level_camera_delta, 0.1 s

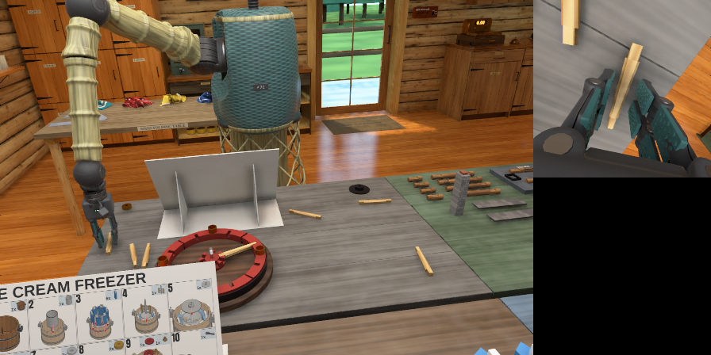R -543 667 1012, 0 100 0, -95 0 -30, 30. Base. Camera 696, -2 43 90, 100 5 0

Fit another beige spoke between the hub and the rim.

R500507501 B500500500
